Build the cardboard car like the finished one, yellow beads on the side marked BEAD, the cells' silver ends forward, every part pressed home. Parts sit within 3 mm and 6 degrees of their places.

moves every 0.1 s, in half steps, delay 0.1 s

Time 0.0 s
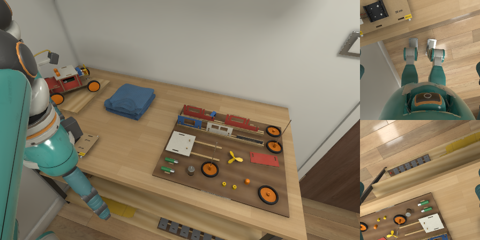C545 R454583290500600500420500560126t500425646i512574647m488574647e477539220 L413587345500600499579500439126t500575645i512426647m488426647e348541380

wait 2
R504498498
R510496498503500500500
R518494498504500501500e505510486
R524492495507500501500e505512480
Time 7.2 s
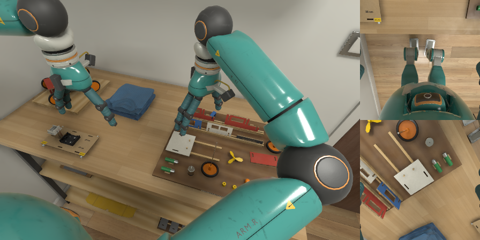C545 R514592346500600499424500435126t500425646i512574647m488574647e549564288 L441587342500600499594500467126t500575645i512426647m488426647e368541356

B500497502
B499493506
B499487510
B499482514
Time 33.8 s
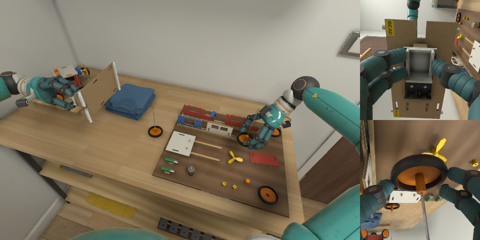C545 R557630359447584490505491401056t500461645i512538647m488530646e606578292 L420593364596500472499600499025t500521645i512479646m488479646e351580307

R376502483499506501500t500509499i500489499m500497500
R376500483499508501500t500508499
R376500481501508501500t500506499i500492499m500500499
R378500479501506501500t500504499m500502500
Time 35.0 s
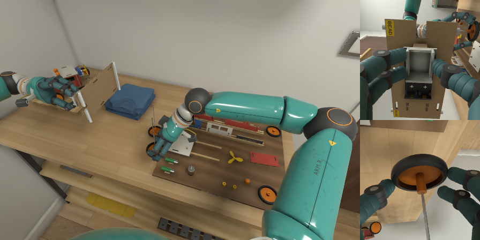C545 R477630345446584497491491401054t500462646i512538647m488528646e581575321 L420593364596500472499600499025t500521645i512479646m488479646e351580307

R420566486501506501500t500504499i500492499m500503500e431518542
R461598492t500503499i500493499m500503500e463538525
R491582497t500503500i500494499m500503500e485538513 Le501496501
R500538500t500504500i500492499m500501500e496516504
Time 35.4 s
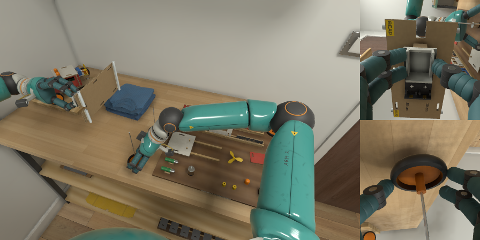C545 R462646342446584499488491401056t500461645i512538647m488530646e567579330 L420593364596500473499600499025t500521645i512479646m488479646e351581307

Rt500508499i500490499m500498500e500502500
Rt500512498i500488498m500495499
hold
R501508501t500509499i500490499m500498500
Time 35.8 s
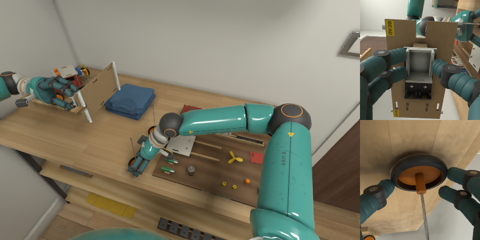C545 R462648342445584499488491401054t500462645i512538647m488528645e566581331 L420593364596500473499600499025t500521645i512479646m488479646e352580307

R501520501t500506499i500491499m500501500
R501520501t500502500i500496500m500501500
R500510500t500499500i500499500
Rt500498500i500501500m500502500
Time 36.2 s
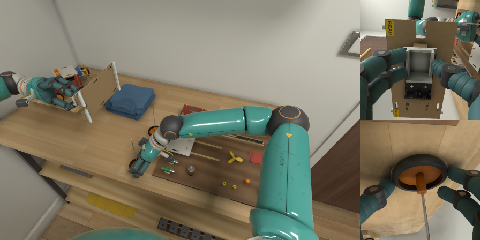C545 R462651343445584499488491401055t500462645i512539647m488528645e566583331 L420593364596500473499600499025t500521645i512479646m488479646e352580307

Rt500497500i500503500m500503500
Rt500496500i500504500m500505500
Rt500490500i500510500m500515501
Rt500487500i500512500m500516501
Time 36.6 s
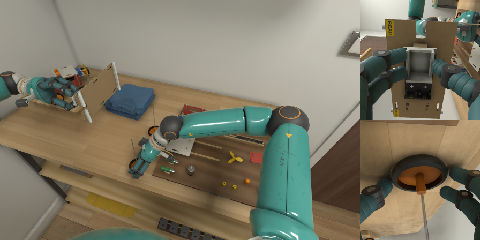C545 R462651343445584499488491401061t500459645i512542647m488532645e566583331 L420593364596500473499600499025t500521645i512479646m488479646e352580307

Rt500488500i500506500m500513501
Rt500491499i500500499
Rt500495500m500503500
hold
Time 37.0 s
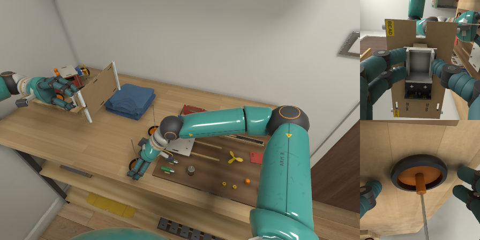C545 R462651343445584499488492401085t500446645i512549647m488547647e566583331 L420593364596500473499600499025t500521645i512479646m488479646e352580307

Rt500499500
Rt500501500
hold
R501500501i500501500m500501500
R514480502t500501500 L529506492
R534452504500498500500i500502500m500502500 L567514480
R551432512501496499500t500503500m500502500 L588518473
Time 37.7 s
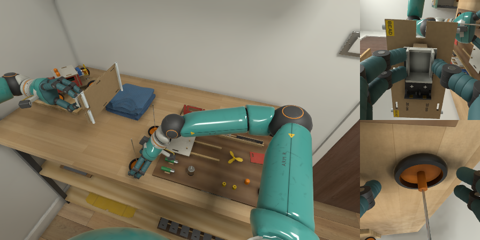C545 R465648343445584499488492401085t500446645i512549646m488548647e567582331 L425594363596500472500600499025t500521645i512479646m488479646e351580307

R560430523503492497500 L592520471
R566426534503488494500 L592522474
R572422540504486493500 L591522475e515502519
R574420541504486493500 L563514482e513500518
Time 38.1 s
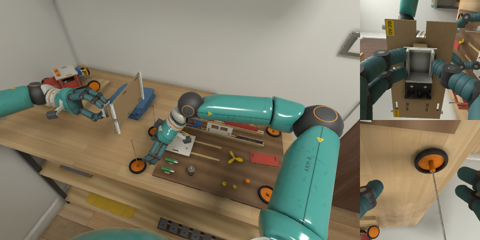C545 R478633349448585498495494400084t500449645i512550646m488550647e577576324 L445598357596500472500600499025t500521645i512479646m488479646e352581308

R577420541504486493500 L525506491e507496507
R574422541504486493500e519474477 L501500499500500500500e501498501
R575424540504486493500
R575418542504486493500
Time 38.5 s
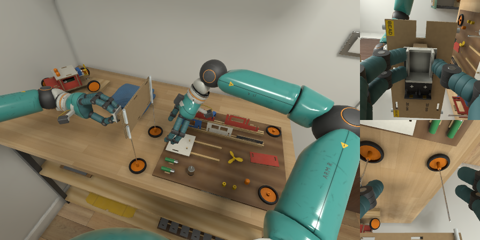C545 R495616358453588496505498400084t500449645i512550646m488550647e583571318 L451599355596500472500600500025t500521645i512479646m488479646e354581310

R577424541504486493500
R574422541505486491500
R574422541505488491500
R551446528503492494500
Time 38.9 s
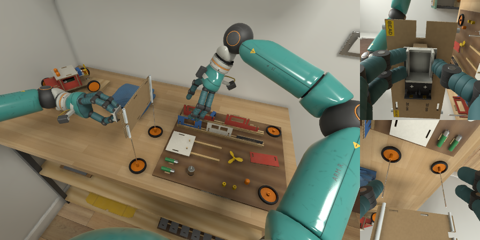C545 R512599368458591494515501401084t500449645i512550646m488550647e584566316 L451599355596500472500600499025t500521645i512479646m488479646e354580310

R522480512
R503498503
hold
L500500500
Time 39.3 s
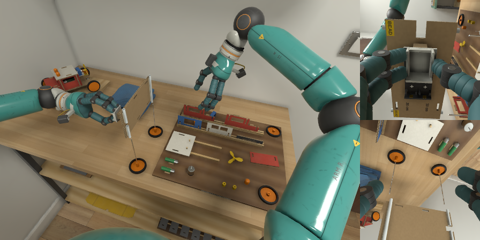C545 R516594370460591494518501402084t500449645i512550646m488550647e582564316 L451599355596500472500600499025t500521645i512479646m488479646e354580310

hold
L501504501
L500512506
L502520510
L502520507501500499500
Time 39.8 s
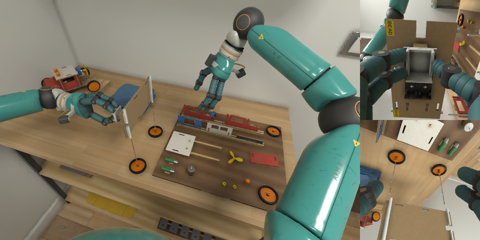C545 R516594370460591494518501402084t500449645i512550646m488550647e582564316 L451600355596500472500600500025t500521645i512479646m488479646e354581311

L502516504
L499514501
L500512500
L500506500
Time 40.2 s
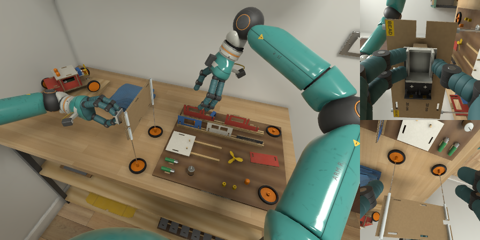C545 R516594370460591494518501402084t500449645i512550646m488550647e582564316 L451604357596500472500600500025t500521645i512479646m488479646e355583312

L500502500
hold
hold
L500536500
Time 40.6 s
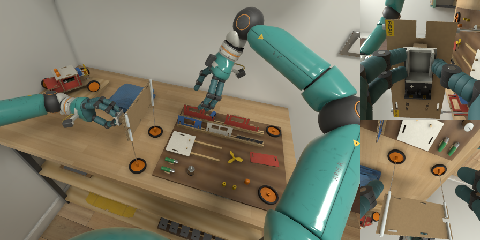C545 R516594370460591494518501402084t500449645i512550646m488550647e582564316 L451605356596500472500600500025t500521645i512479646m488479646e355583312

L500572500
L500590500
L499588501
L500586500500502500500e515536516
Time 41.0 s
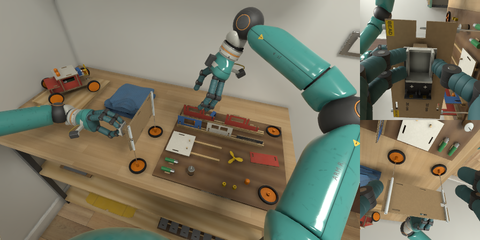C545 R516594370460591494518501402084t500449645i512550646m488550647e582564316 L451620356596500472500600500025t500521645i512479646m488479646e356589314

L500582500
L500564500
L500542500t500482494i500516494m500515495
L500520500t500494498i500506498m500505498
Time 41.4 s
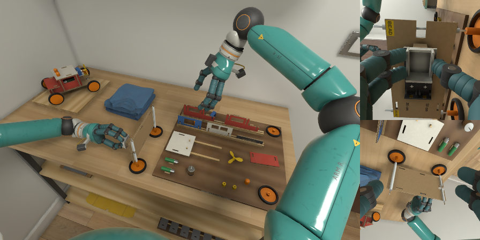C545 R516594370460591494518501402084t500449645i512550646m488550647e582564316 L451636356596499471501600500025t500521645i512479646m488479646e360598318

Lt500501500i500499500m500499500
Lt500502500i500498500m500498500
Lt500502500i500497500m500497500
Lt500503500i500496500m500496500
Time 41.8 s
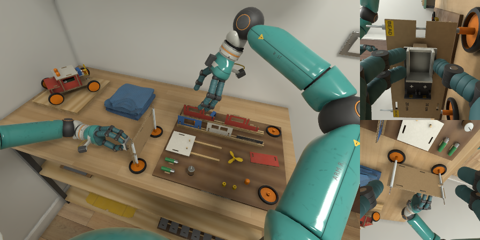C545 R516594370460591494518501402084t500449645i512550646m488550647e582564316 L451637356596500471500600500029t500524645i512477646m488477646e360599318

Lt500509500i500492500m500492500
hold
hold
hold
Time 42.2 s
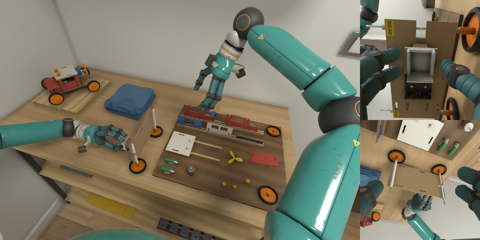C545 R516594370460591494518501402084t500449645i512550646m488550647e582564316 L451637356596500471500600500045t500532645i512470646m488470646e360599318

Li500499500
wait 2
R515532473498496496500t500509500i500491500m500492500 L471500508
R528564444497494492500t500512500i500487500m500488500 L443496515t500505500i500495500m500495500
R533576432495494490500t500511500i500488500m500488500 L440476512t500513500i500487500m500487500
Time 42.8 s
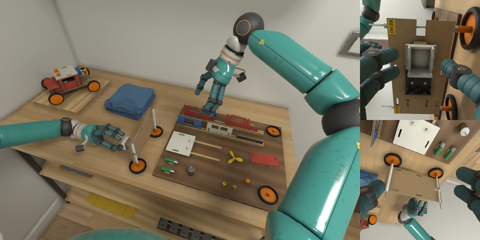C545 R518599366462592492519500402075t500453645i512546646m488546647e584564315 L446637357596500471500600500047t500533645i512468646m488469646e360599318

R533574432495494490500i500488500m500488500e546512456 L452452505t500514500i500485500m500485500
R533576432495496490500t500508500i500488500m500488500 L462428497t500510500
R533576432494496489500t500511500i500488500m500488500 L467412489i500495500m500495500
R533576432493494490500t500512500i500488500m500488500 L470404486e475448466
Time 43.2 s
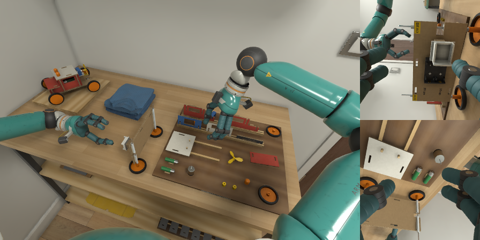C545 R526615351469594488523495403050t500464645i512531646m488531647e595568306 L436625358596500472500600500076t500547645i512454646m488454646e355594313

R531574434494494492500t500512500i500490500m500489500 L474410487499500499500e479454470
R531574434495494490500t500510500i500495500m500495500 L486444492e488472478
R531576434494494489500t500505500i500496500m500496500 L494482497
R533576435494494489500t500501500i500499500
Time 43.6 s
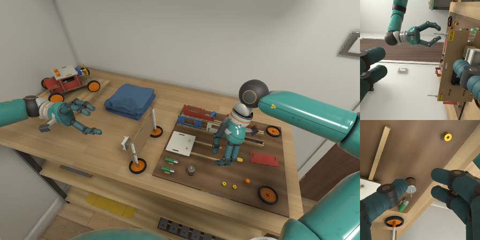C545 R533632336477596483527490404025t500478645i512520646m488520647e602572297 L432610356596500472500600500077t500548645i512453647m488454646e351584306

R532570439495496490500t500503499i500496499m500495499
R520542461497498494500t500502500i500499500m500499500
R507514487t500504499i500497499m500497499
Rt500500501i500501500m500501500 L500500500
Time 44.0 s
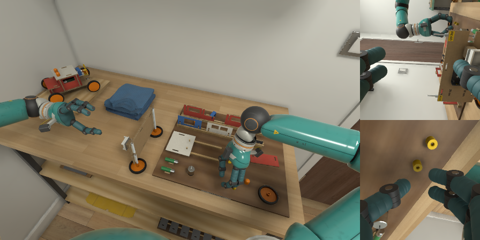C545 R538643325482596480528486405020t500481645i512518646m488517646e606574290 L432610356596499472501600499077t500548645i512453647m488454646e351584307

R499500501
Ri500501501
hold
R500502500m500501500
R500520500
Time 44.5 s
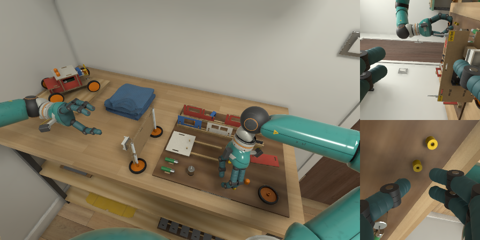C545 R538643325482596480528485405021t500480646i512518647m488518646e606574291 L432610356596499472501600499077t500548645i512453647m488454646e351584307

R499536499500498500500
R499534499
R500524500
hold
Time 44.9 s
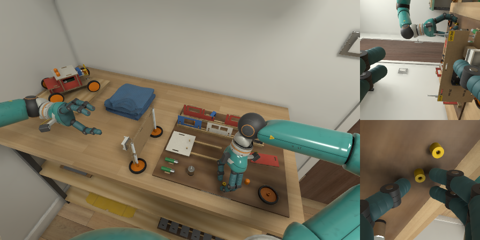C545 R538649325482596480529485405021t500481646i512518647m488518646e605576292 L432610356596499472501600499077t500548645i512453647m488454646e351584307

R501506499t500499500
Rt500504500i500495500m500496500
hold
Ri500494500m500495500
Rt500504501i500494500m500495500
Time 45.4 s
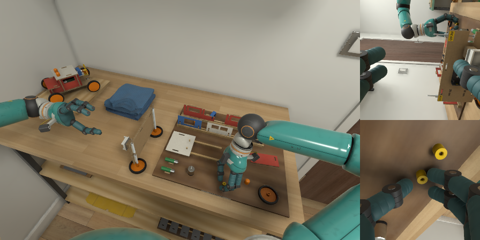C545 R538650326482596480529486405014t500484645i512515647m488516646e606577292 L432610356596499472501600499077t500548645i512453647m488454646e351584307

Ri500499499m500495500
Rt500504500i500500499m500495500
Rt500505500m500495500
Rm500495500
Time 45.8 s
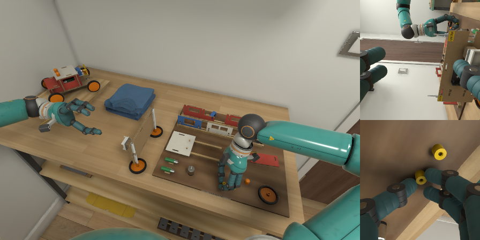C545 R538650326482596480529486405007t500488645i512514647m488510647e606577292 L432610356596499472501600499077t500548645i512453647m488454646e351584307

Rt500499500m500495500
Rt500501499i500496499m500499499
Rt500504498i500494498m500498498
hold
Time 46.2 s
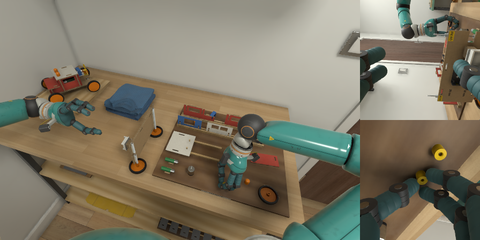C545 R538650326482596480529486405002t500490645i512514647m488505646e606577292 L432610356596499472501600499077t500548645i512453647m488454646e351584307

hold
hold
R500482500500502500500
R499462501
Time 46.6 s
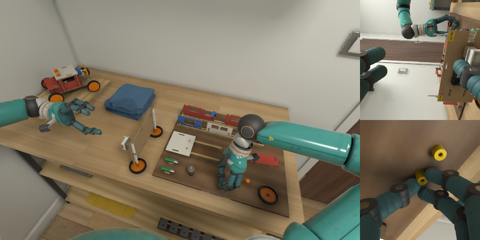C545 R538650325482596480529486405000t500491644i512513646m488504645e605577292 L432610356596499472501600499077t500548645i512453647m488454646e351584307

R489448509500508500500t500502500i500496499
R481442518500514500500t500501500i500497499m500502501e492482509
R469424531500522500500e484476520
R460408540500528500500m500501501e474470531
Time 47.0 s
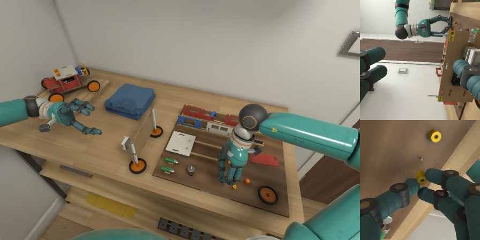C545 R536640328481596481523486404001t500491645i512514647m488504645e605574292 L432610356596499472501600499077t500548645i512453647m488454646e351584306

R454402544500532500500
R451406547499536501500
R444418554499540501500
R436432563500546500500
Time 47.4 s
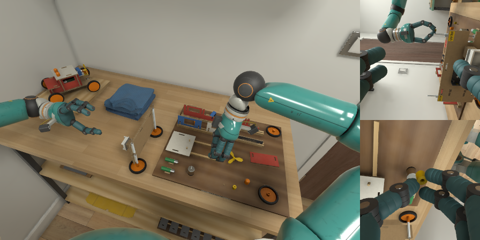C545 R526620337478596486500486401002t500491645i512514647m488506646e599568300 L432610356596499472501600499077t500548645i512453647m488454646e351584307

R428458569500550500500
R424482574500554500500
R422496575500556500500
R422500575500556500500e430482549
